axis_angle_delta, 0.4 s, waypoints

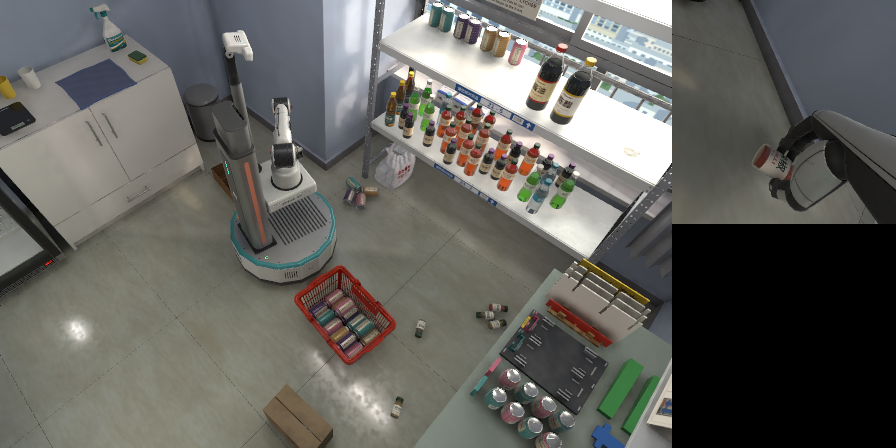R 333 497 133, 2 -15 -99, 61 79 -10, 36, tips 21 38 176, 34 95 178, 8 95 177, -15 61 79, -31 59 72. Base. Camera -553 -1453 2333, 32 50 -81, 85 -53 1

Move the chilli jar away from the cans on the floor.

position: 0.1 0.0 -4.6; rotation: 0.89 -0.40 0.22 0.1; gripper: 2.1; thumb: 0.3 2.8 -0.8; index: -0.2 -1.5 -0.4; middle: 0.0 -1.4 -0.5; ring: 0.0 0.0 0.0; little: 0.1 -0.1 0.0
base: 0.0 0.0 0.0
